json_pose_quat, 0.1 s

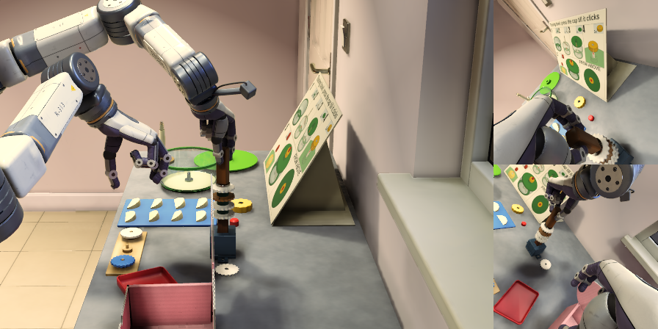R 448 -127 266, 0 0 -100, 91 42 0, 58, tips 15 10 124, 24 83 126, 6 83 125, -10 40 66, -21 39 60. L 601 101 228, 1 0 -100, -32 -95 0, 18, tips 15 -31 123, 24 -63 125, 6 -64 124, -10 -43 56, -22 -42 51. Base. Camera 622 -1368 736, 2 94 -34, 100 -2 0
{"right": {"position": [0.448, -0.127, 0.266], "rotation": [0.002, 0.537, 0.844, 0.001], "gripper": 0.058, "thumb": [0.015, 0.010, 0.124], "index": [0.024, 0.083, 0.126], "middle": [0.006, 0.083, 0.125], "ring": [-0.010, 0.040, 0.066], "little": [-0.021, 0.039, 0.060]}, "left": {"position": [0.601, 0.101, 0.228], "rotation": [0.001, -0.987, 0.160, -0.007], "gripper": 0.018, "thumb": [0.015, -0.031, 0.123], "index": [0.024, -0.063, 0.125], "middle": [0.006, -0.064, 0.124], "ring": [-0.010, -0.043, 0.056], "little": [-0.022, -0.042, 0.051]}, "base": [0.000, 0.000, 0.000]}

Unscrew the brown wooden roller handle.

{"right": {"position": [0.448, -0.126, 0.266], "middle": [0.006, 0.084, 0.125], "ring": [-0.010, 0.041, 0.066]}, "left": {"position": [0.600, 0.100, 0.228], "rotation": [-0.002, -0.994, -0.105, -0.002], "gripper": 0.003, "thumb": [0.018, -0.048, 0.117], "index": [0.022, -0.055, 0.123], "middle": [0.006, -0.055, 0.120], "ring": [-0.011, -0.042, 0.056], "little": [-0.021, -0.041, 0.051]}}
